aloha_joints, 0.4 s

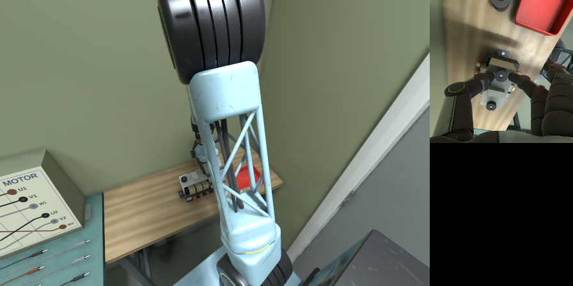R joints -5 16 -27 130 11 36 148, 499 -152 974, -1 0 -100, -100 -3 1, 28, tips 0 -27 175, 30 95 176, 0 25 177, -30 94 176. Torso joints 489. Camera 8 154 1648, 61 -44 -66, -59 -81 0
[-0.092, 0.276, -0.470, 2.275, 0.199, 0.636, 2.588, 0.18, 0.000, -0.027, 0.175, 0.030, 0.095, 0.176, 0.000, 0.025, 0.177, -0.030, 0.094, 0.176, 0.489]

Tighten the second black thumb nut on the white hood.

[0.028, 0.251, -0.326, 2.279, 0.106, 0.627, 1.914, 0.25, 0.000, -0.032, 0.176, 0.030, 0.120, 0.161, 0.000, 0.030, 0.178, -0.030, 0.120, 0.160, 0.489]
